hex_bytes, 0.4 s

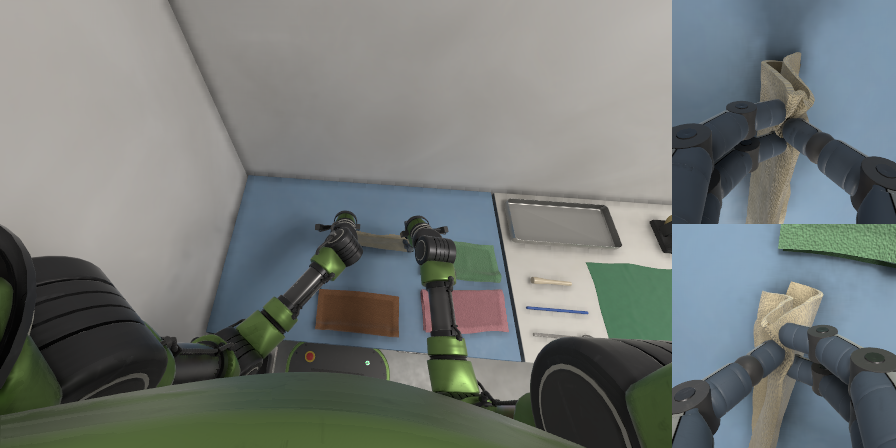R 231 856 382, 3 97 25, 16 24 -96, 0, tips 0 -8 145, 12 5 146, -12 7 146. L 28 857 401, 2 96 27, 7 -27 96, 0, tips 0 8 144, 12 -7 145, -12 -4 146. Base. Head 6 63. Camera 1758, 0 89 45, 100 0 0

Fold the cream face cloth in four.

731AF98EB9178477DCFFF8008008008008008008008008008134F08E26748057FBFFF800800800800800800800800800800800800800800
